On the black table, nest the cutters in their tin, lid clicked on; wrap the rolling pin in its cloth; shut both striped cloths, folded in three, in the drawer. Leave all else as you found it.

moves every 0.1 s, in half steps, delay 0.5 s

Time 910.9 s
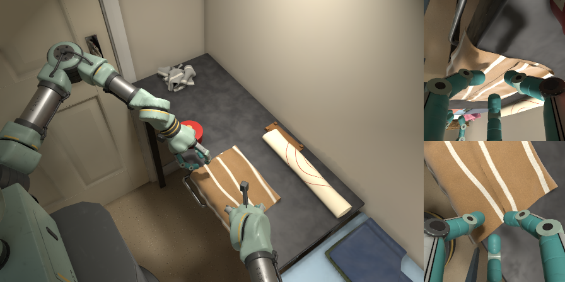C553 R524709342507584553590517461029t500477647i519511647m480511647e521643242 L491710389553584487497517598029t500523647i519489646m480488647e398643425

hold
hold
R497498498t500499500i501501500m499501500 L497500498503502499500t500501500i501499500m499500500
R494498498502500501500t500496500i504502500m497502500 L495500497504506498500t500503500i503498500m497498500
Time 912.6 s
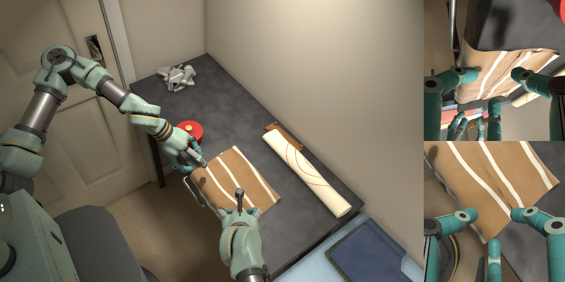C553 R519709339509579561587523457049t500467647i528516647m472516647e520649235 L488709387560579488519500598049t500533647i528484647m472484647e392646426

R482506491512508503500t500497500i503502500m497501500 L488506485517522485500i503499500m497498500
R484514492512508503500t500494500i505503500m495503500 L488514482516520487500t500505500i505498500m495497500
R486520493509506504500t500497500i503502500m497502500 L490520479517518489500i503498500m497498500
R486526496508506506500t500494500i505503500m495503500 L491524477517518489500t500506500i505497500m495497500e508516503
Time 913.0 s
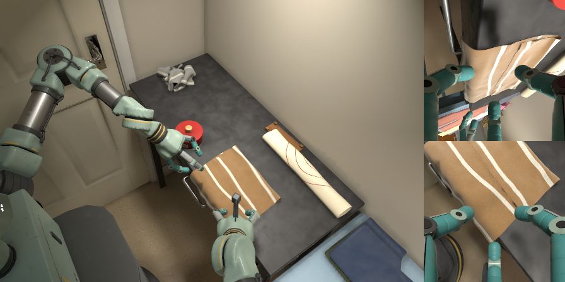C553 R516708338511575565585527454060t500462647i533519647m467519647e519651231 L486708385565575488531488594060t500538647i533481647m467481647e389647427

R486526496508506506500t500497500i503502500m497502500 L492526476515516491500t500504500i503498500m497498500e509518504
R486528496508506506500t500494500i505503500m495503500e504530498 L494528477514516490500t500505500i505497500m495497500e511520502
R488530497507506504500t500497500 L493530478513514492500
R488534499505504503500t500495500i504502500m496502500 L495532482510512492500t500504500i504498500m496498500
